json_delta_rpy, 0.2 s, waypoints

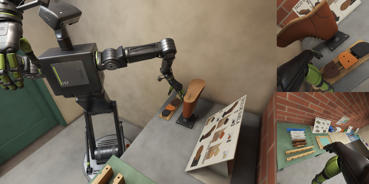R 425 35 608, 0 0 -100, 100 0 0, 96, tips 15 -12 123, 21 106 124, 4 106 125, -13 107 122, -28 104 102. L -43 636 70, 2 0 -100, -73 -68 -1, 96, tips 15 12 123, 23 -106 124, 6 -106 125, -10 -40 66, -21 -39 60. Base. Camera 831 333 781, -82 2 -58, 9 99 -10

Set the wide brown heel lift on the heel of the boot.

{"right": {"position": {"x": 0.0, "y": 0.2, "z": -0.1}}, "left": {"position": {"x": 3.7, "y": -1.4, "z": -7.2}, "rotation": {"roll": 0.0, "pitch": 0.1, "yaw": 0.0}, "thumb": {"thumb_x": 0.0, "thumb_y": -2.0, "thumb_z": 1.0}, "index": {"index_x": 0.0, "index_y": 3.0, "index_z": 1.0}, "middle": {"middle_x": 0.0, "middle_y": 2.0, "middle_z": 0.0}, "ring": {"ring_x": 0.0, "ring_y": 0.4, "ring_z": 0.6}, "little": {"little_x": 0.1, "little_y": 0.0, "little_z": 0.0}}}
